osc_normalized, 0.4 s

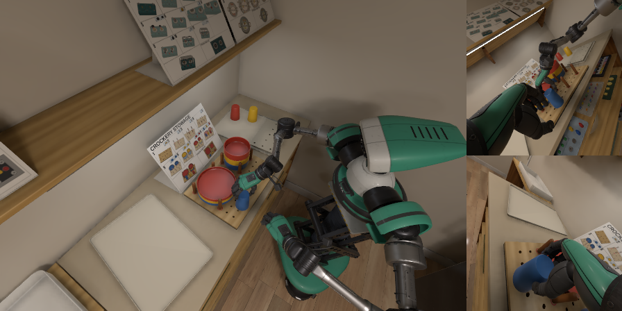R 545 -64 986, 13 2 -99, 97 19 13, 53, tips 15 12 125, 22 82 126, 4 79 126, -12 73 122, -27 90 109. L 461 140 1084, 10 -36 -93, -24 90 -37, 31, tips 15 -24 125, 21 -70 125, 3 -70 125, -13 -71 122, -28 -72 110. Base. Camera 683 465 1895, -10 -65 -75, -99 11 4

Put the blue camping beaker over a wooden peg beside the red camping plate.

[0.000, -0.010, 0.192, 0.000, 0.000, 0.000, -0.47, 0.002, -0.063, 0.000, 0.001, 0.061, 0.002, -0.001, 0.077, 0.000, 0.000, 0.096, 0.000, -0.001, 0.048, -0.021, 0.000, 0.000, 0.000, 0.000, 0.000, 0.000, 0.35, 0.000, 0.000, 0.000, 0.000, 0.000, 0.000, 0.000, 0.000, 0.000, 0.000, 0.000, 0.000, 0.000, 0.000, 0.000, 0.000, 0.000, 0.000]
